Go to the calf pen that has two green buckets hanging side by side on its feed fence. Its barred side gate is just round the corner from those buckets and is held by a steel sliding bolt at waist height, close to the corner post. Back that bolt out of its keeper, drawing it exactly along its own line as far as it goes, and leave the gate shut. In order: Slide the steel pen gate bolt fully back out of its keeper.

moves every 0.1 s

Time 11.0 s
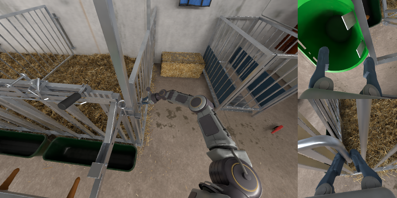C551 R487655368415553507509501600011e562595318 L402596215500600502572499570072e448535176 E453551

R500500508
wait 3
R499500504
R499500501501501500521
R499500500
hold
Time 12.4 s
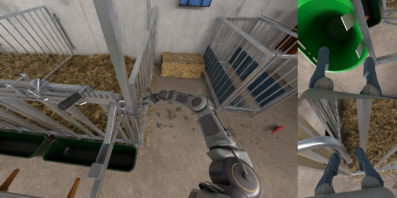C551 R487655368416553509511500599032e562594317 L402596215500600502572499570072e449535176 E453551

R508495499
R518489498500500500510
R532481497
R543474496500500500540
R552468495
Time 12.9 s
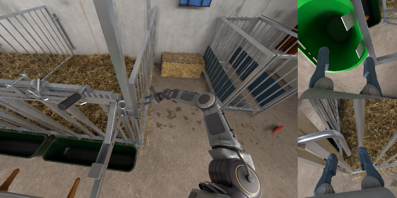C551 R495650367416553509511500599046e570589317 L402596215500600502572499570072e449536176 E453551

R555466494
R550469493
R541475494
R526484495
hold
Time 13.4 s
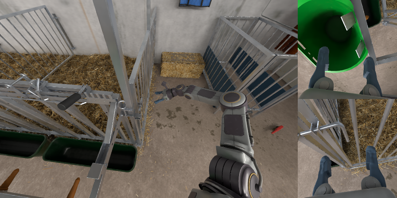C551 R513639365416553510511500599072e588582311 L402596215500600502572499570072e448535176 E453551

R505497498
hold
hold
hold
hold
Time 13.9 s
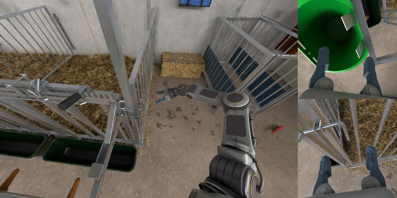C551 R515638365416553509511500599072e590582310 L402596215500600502572499570072e449536176 E453551

hold
hold
hold
hold
hold
